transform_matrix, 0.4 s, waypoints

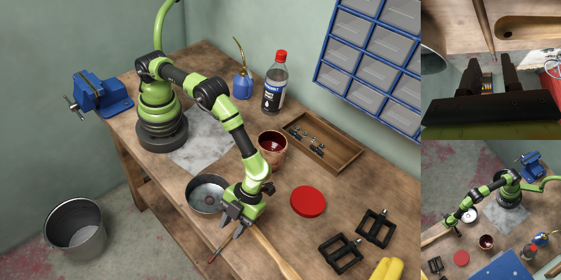R 254 -353 60, -27 -36 -89, 82 -58 -1, 33. Camera 233 -723 795, -6 67 -74, 100 10 0
matrix: 0.510 0.818 -0.266 0.254 0.733 -0.575 -0.362 -0.353 -0.449 -0.010 -0.894 0.060; gripper: 0.033

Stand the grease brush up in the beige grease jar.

matrix: 0.509 0.819 -0.263 0.252 0.733 -0.573 -0.367 -0.356 -0.452 -0.006 -0.892 0.044
